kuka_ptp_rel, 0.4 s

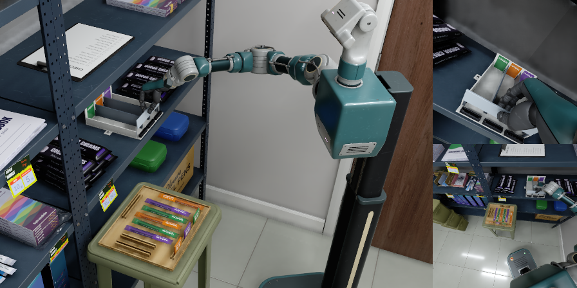R joints 42 63 -39 97 39 -66 61, 616 -381 402, 19 9 -98, 86 -50 12, 1, tips 15 39 125, 24 55 126, 6 55 125, -10 42 59, -22 40 54. Torso joints 772. Base. Camera 695 1293 1536, -16 -78 -61, -99 16 5

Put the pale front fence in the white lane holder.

PTP_REL {A1 -0.58, A2 -1.12, A3 -0.69, A4 -0.78, A5 -4.72, A6 0.87, A7 1.56}
GRIP(0.0)
